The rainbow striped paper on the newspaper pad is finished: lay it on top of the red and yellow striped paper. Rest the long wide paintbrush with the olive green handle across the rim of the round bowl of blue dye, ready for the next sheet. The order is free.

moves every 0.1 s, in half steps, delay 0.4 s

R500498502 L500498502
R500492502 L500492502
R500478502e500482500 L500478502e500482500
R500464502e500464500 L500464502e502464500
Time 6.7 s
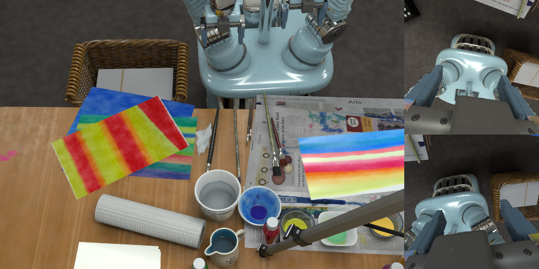C558 R507803518500600500400500495094e474779582 L564795527500600500400500495094e610777578

R500460502e500458502 L502462502e502458502
R500472502e500472500 L502474502e502472502
hold
R502496502
hold
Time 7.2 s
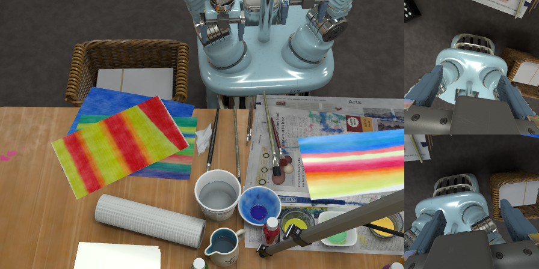C558 R507798518500600500400500495094e474774582 L564790527500600500400500495094e610771578

L500496502
hold
R500498502500500500496
R507500495498500500500
R516502485496500501496
R531506466492500499500
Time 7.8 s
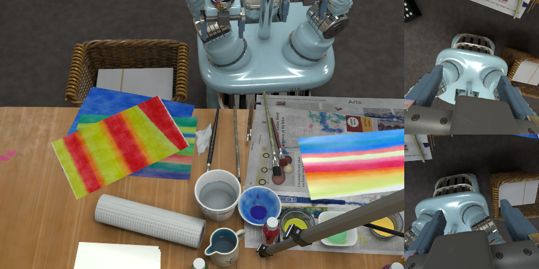C558 R507797518500600500400500495094e474773582 L564789527500600500400500495094e610770578

R544512450486498498497
R557516433482498499500
R567520421480498500496
R572522414479500498500
R574522414477500498496
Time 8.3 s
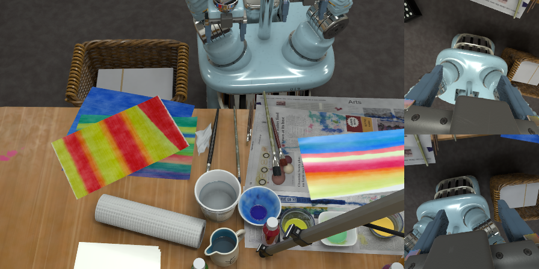C558 R511798513500600496400500495083e475772578 L564789527500600500400500495094e610770578

R574520414477498498500
R576520413477498498496
R574522412477498498500
R574520412475498498496
R574520412475498498500
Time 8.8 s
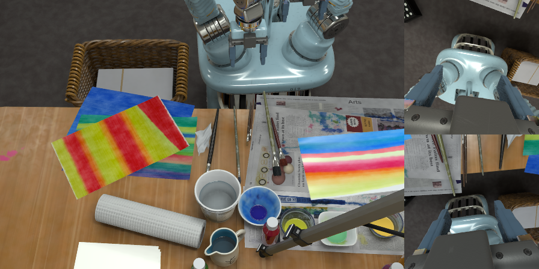C558 R528804493501598480400500494075e482774563 L564789527500600500400500495094e610770578

R574520412475498496496
R572520414477498496500
R572518414477498498497
R574520412477500498500
R572520414475500498500
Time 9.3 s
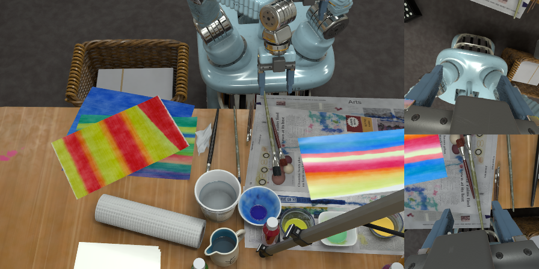C558 R548810469503592460400500493063e493777548 L564789527500600500400500495094e610770578

R566516423477498498500
R555512433482498499500
R540506452486498498500
R525504469490500500500
R512500486494500499500
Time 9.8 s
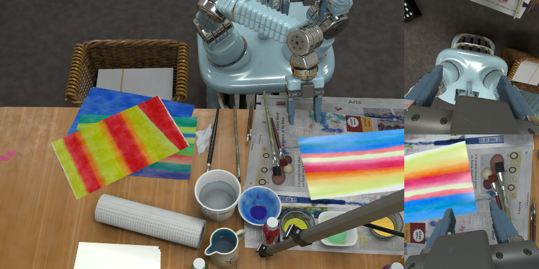C558 R566816448505583444400500492060e508785536 L564789527500600500400500495094e610770578

hold
hold
R500496500
hold
hold
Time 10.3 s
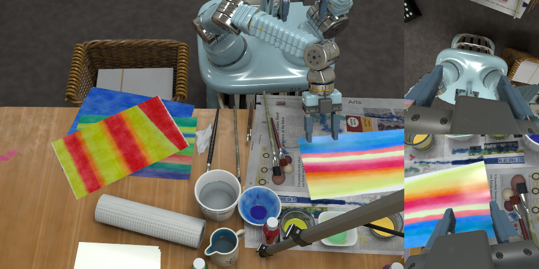C558 R572818440505579439400500491060e514789532 L564789527500600500400500495094e610770578

R499504496498500500500
R500514486496500499500
R503530471494500499500
R503542461490500500500
R505550457488500500500
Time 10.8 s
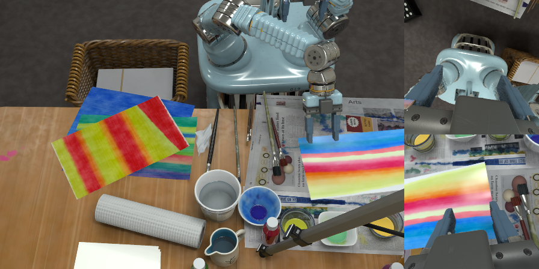C558 R572819440505578438400500491060e515789532 L564789527500600500400500495094e610770578

R505550459489500498500
R505544469491500497500
R501536482494500499500e497514484
R501528492
R500522498
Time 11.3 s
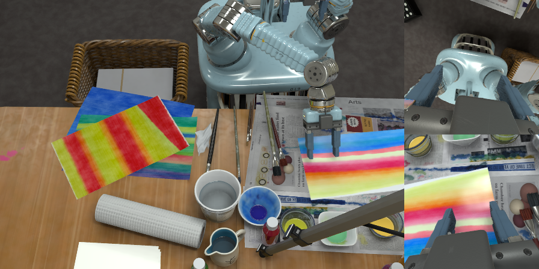C558 R574829430506574433400500491060e516793528 L564789527500600500400500495094e610770578

R498514502
R498514502
hold
R498514500504500501490
R498514500504500501490
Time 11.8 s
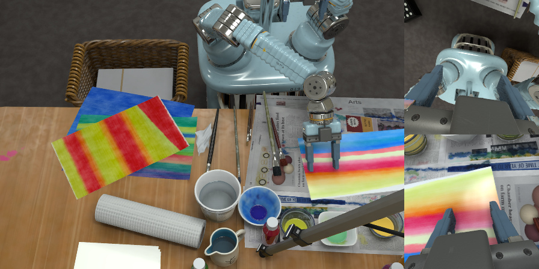C558 R574835428506571430400500491060e515794527 L564788527500600500400500495094e610770578

R500514502504500499490
R500514502502500500490
R500514502504500501490
R500514500504500501490
R500514500504500499490
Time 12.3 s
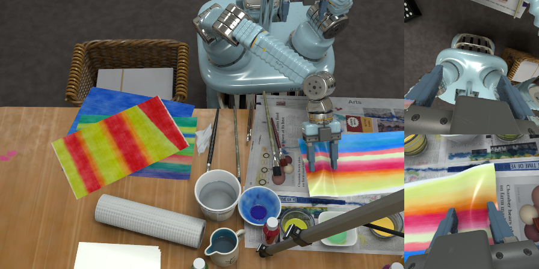C558 R574835428506571430400500491044e515794527 L564789527500600500400500495094e610770578

R500514500504500499490
R500514500504500501490
R500514502502500502490
R500514502502500500490
R500514500504500499491
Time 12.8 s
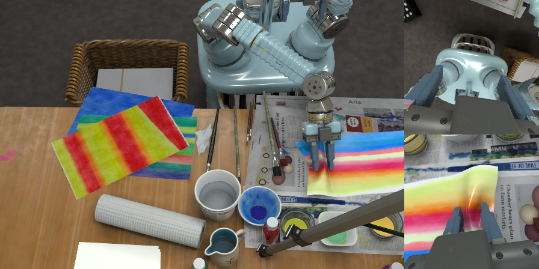C558 R574835428507571430400500491026e515794527 L564789527500600500400500495094e610770578

R500514500504500501492
R500514502504500501495
hold
hold
hold
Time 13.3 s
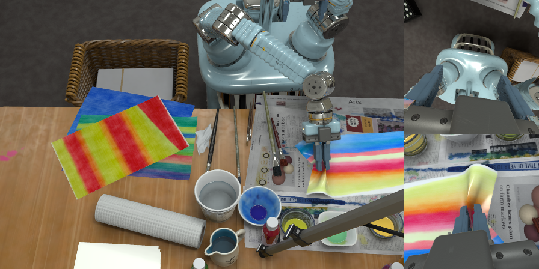C558 R574835428506571430400500491007e515794527 L564789527500600500400500495094e610770578

hold
R498508502
R497500505
R492480512
R485456519
R478428526500500500500
R473412529
R467400534498500498500
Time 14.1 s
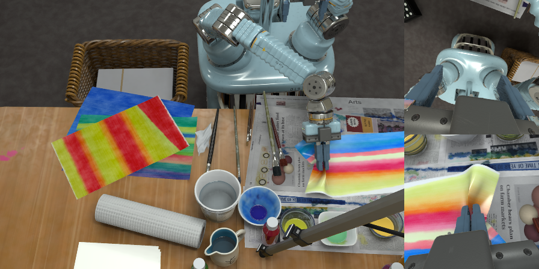C558 R574835428506572430400500491006e514794527 L564789527500600500400500495094e610770578

R464396539
R459394542498500500500
R457398542
R453402545498498500500
R452404549498496500500
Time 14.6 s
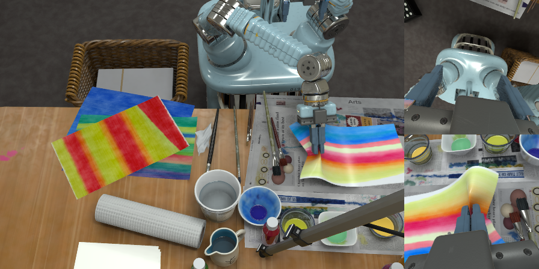C558 R567816435507571430400500491006e509786535 L564788527500600500400500495094e610770578

R447406554500496500500
R447410556500496500500
R445412556500494500500
R445414556498494500500
R445412554498494500500
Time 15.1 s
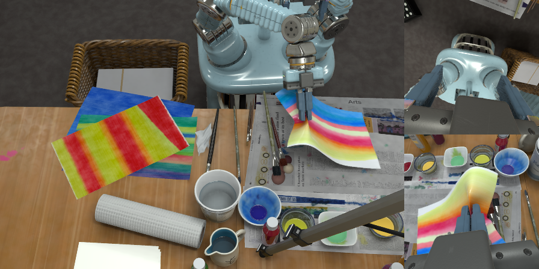C558 R556792446508570429401500489006e501780544 L564788527500600500400500495094e610770578

R444416552498494500500
R435426546499494504500
R423442536499492506500
R410464522498490511500
R399480512497490515500
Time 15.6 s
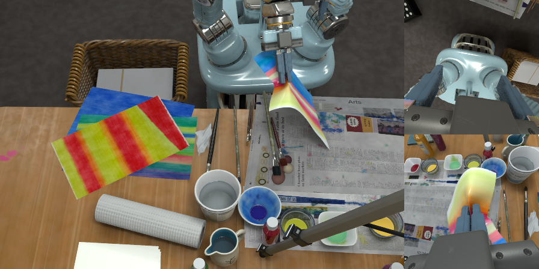C558 R542770459512570429401500484006e495776553 L564788527500600500400500495094e610770578

R389492505495488519500
R384498500495488519500
R382500499494488521500
R384500498494488521500
R384500498494488521500
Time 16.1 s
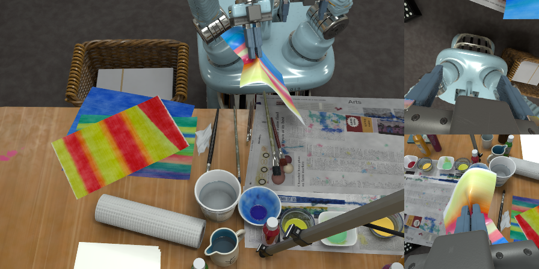C558 R517760465511569428404489475006e485774560 L564789527500600500400500495094e610770578

R382500499495488519500
R382500499496488521500
R384500498496488521500
R387506494495488519500
R390514489495490517500
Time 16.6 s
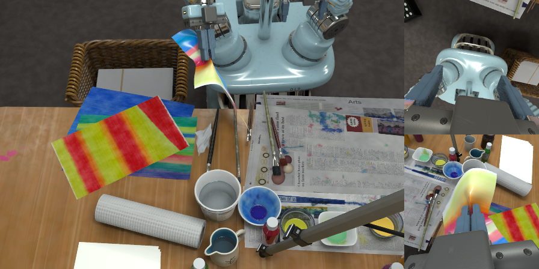C558 R491760464508567426410473466006e476774567 L564789527500600500400500495094e610770578

R399528481496494513500
R402540475497496509500
R407552468497498507500
R412558463
R416562462
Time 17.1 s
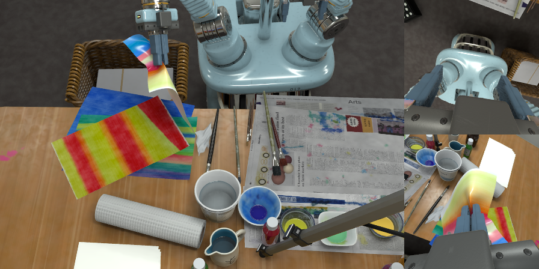C558 R462763462505565424419458459006e471776567 L564789527500600500400500495094e610770578

R418564464498500502500
R423568469500500500500
R430572472
R437578475501502496500e463528476
R443580478503500493500e464530478
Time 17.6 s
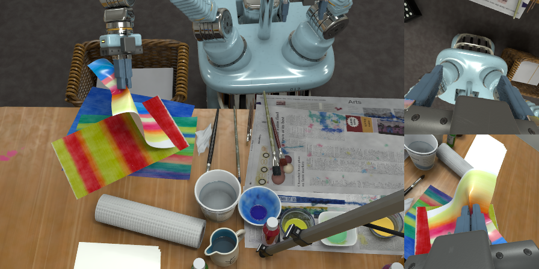C558 R437780452504564423421454458006e465780560 L564789527500600500400500495094e610770578

R444582481503500493500e465532476
R448580481503500493500e467534471
R450578482503500493500
R456572483503500493500
R465566486
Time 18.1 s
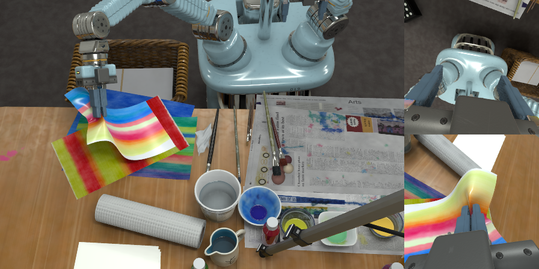C558 R422798446506565424420458458006e457787554 L564788527500600500400500495094e610770578

R472560489502502498500
R476558490502500498500
R478554492502500498500
R482548491502500498500
R487540494
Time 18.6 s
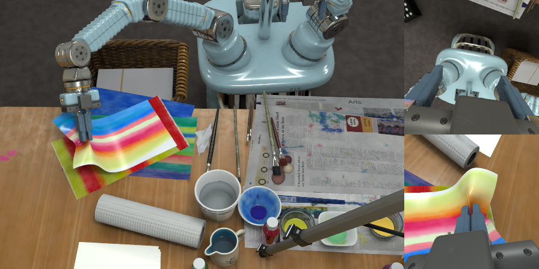C558 R411817441509567426418463457006e450796548 L564789527500600500400500495094e610770578

R491526495
R495514497
R498506500
hold
R500496502500500500500
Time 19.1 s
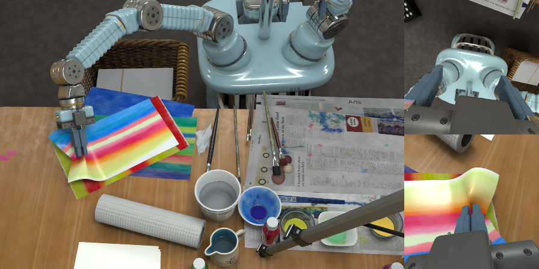C558 R405830439510567427417465456006e446801546 L564789527500600500400500495094e610770578

hold
hold
R502494502
R502494502500500500507
hold
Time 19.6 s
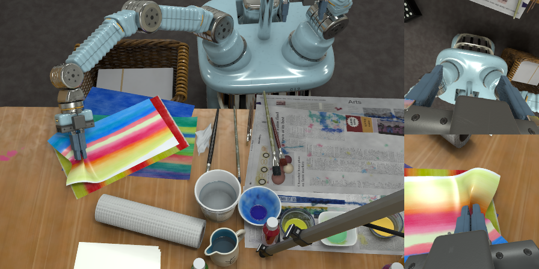C558 R405832438511567427417466456006e446802545 L564788527500600500400500495094e610770578

hold
hold
R502494502500500500514
hold
R503488506500500500505
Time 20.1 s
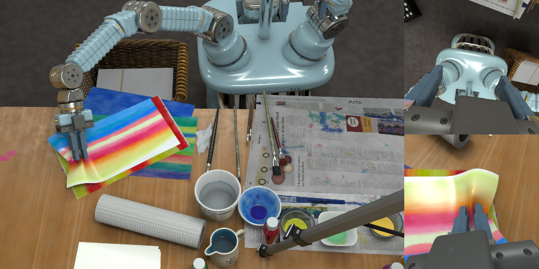C558 R405832438511567427417466456013e446802545 L564789527500600500400500495094e610770578

R506480509
R513466516500500500503
R522452522
R538448530502502500500
R559454536504506497500
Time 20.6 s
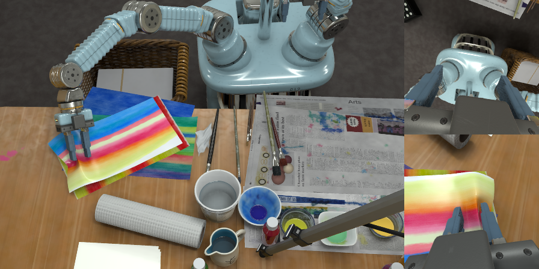C558 R405831439511568427417466456032e446801546 L564789527500600500400500495094e610770578

R580468539506508497500
R596482540509510494500
R607488540511510494503
R609492540511510494500
R611492539511510494500
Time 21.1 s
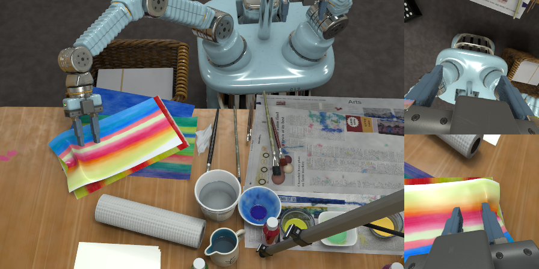C558 R419821447509569429414468459035e453789556 L564788527500600500400500495094e610770578

R609492540511512494500
R609492540511512494500
R609492540509510494500
R611492539509510492500
R611492539511510492500
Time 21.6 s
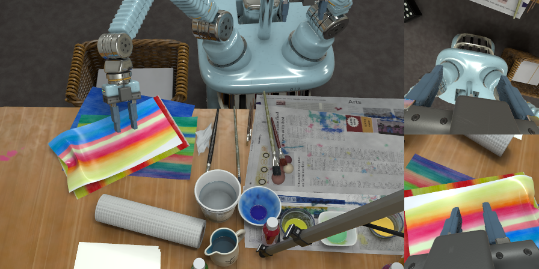C558 R446819457505575434409477466038e466777570 L564789527500600500400500495094e610770578

R613492539511512494503
R610492537511512494500
R611492539511512494500
R611492539511510492500
R609492540511510492500
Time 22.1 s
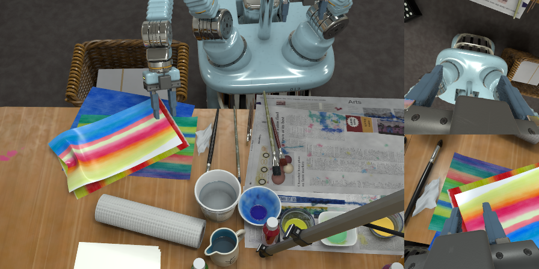C558 R473818466503580440405484473041e472774581 L564789527500600500400500495094e610770578

R611492539511512492500
R609494540509512494500
R610494537509512494503
R610492537511510494500
R608492538511510492500
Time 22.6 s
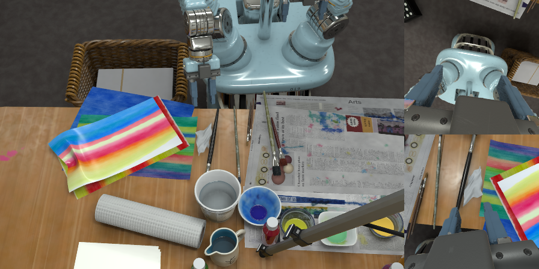C558 R497817475502585447402491481041e474773583 L564789527500600500400500495094e610770578

R606492538509510492500
R602494537509512494500
R587494531509510494500
R563496523
R537496514504504497500
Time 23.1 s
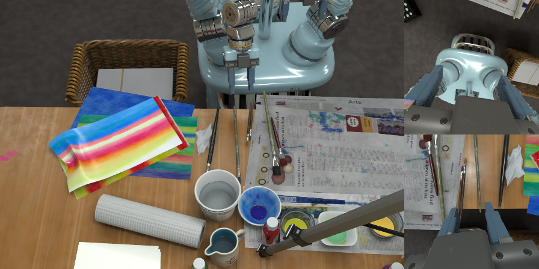C558 R525816484502589454401497490044e476773575 L564789527500600500400500495094e610770578

R516496507
hold
hold
hold
hold
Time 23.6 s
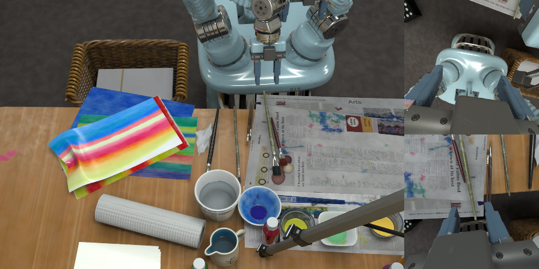C558 R538816489502591458400500496044e478774567 L564789527500600500400500495094e610770578

R500498502
hold
R501496504
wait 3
R501504496496498499494
R500512488492498499487
R500528476486500500500
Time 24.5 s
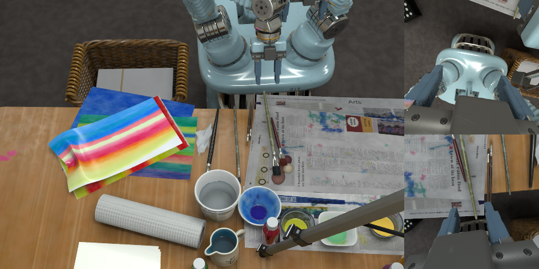C558 R538815490502591458400500495044e478774567 L564789527500600500400500495094e610770578

R500540465482500499500
R501550459477498498497
R501550459475498498500
R500546465480500500500
R499540474486500498500
R501532484
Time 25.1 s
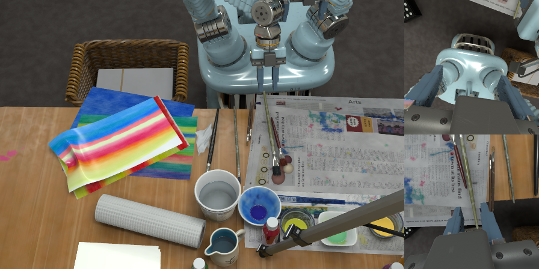C558 R539822484503586449400500495028e478774567 L564789527500600500400500495094e610770578

R501524492e495506483
R501516496
R500510498
hold
hold
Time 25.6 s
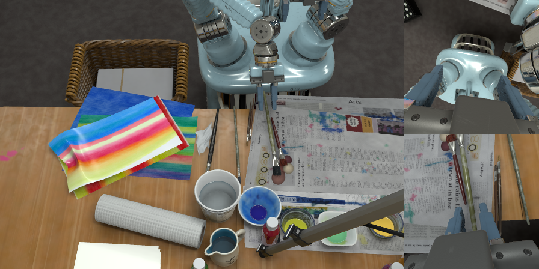C558 R539833477504579439400500494028e477774565 L564789527500600500400500495094e610770578

hold
R500496502500500500472
hold
hold
hold
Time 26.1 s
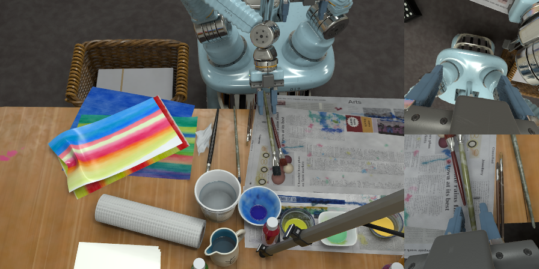C558 R539835476504579439400500494028e477775564 L564789527500600500400500495094e610770578

hold
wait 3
R500490500
R500480498
R498462490500504500500
R498444478498508500500
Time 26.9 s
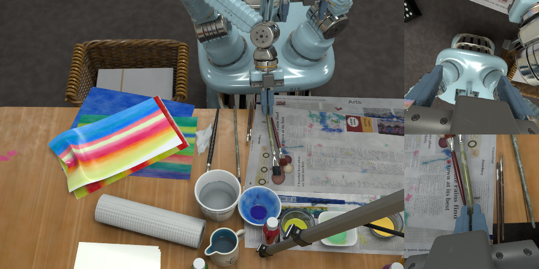C558 R539835476504579439400500494008e477775564 L564789527500600500400500495094e610770578

R496432456498512500500
R495428438498516500500
R494436420500520500500
R492448410498522500500
R492460400498520500500
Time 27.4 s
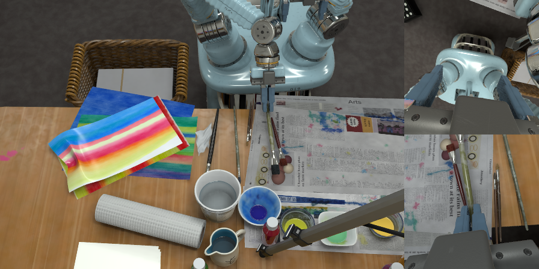C558 R538826471501579438400500499008e478775560 L564789527500600500400500495094e610770578

R490470396498520502500
R490480398498518500500
R489490402496514501500
R487504413496508501500
R484516422
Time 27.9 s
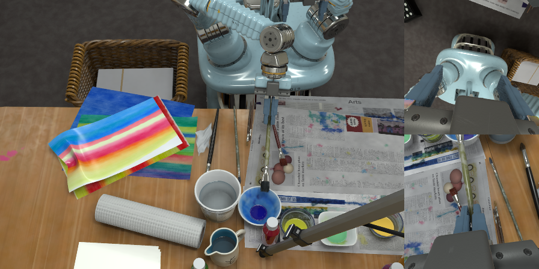C558 R537814448490580440401500516008e488783540 L564789527500600500400500495094e610770578

R483520428
R485520438
R488514453
R493508471
R496502487
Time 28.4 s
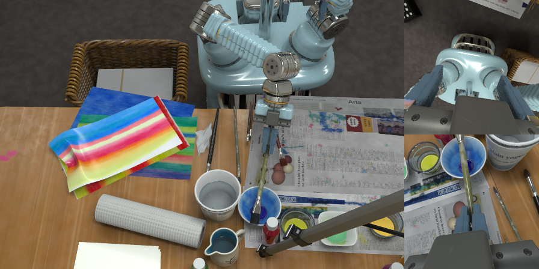C558 R533817425486579440403500523008e499794525 L564789527500600500400500495094e610770578

hold
hold
hold
hold
hold
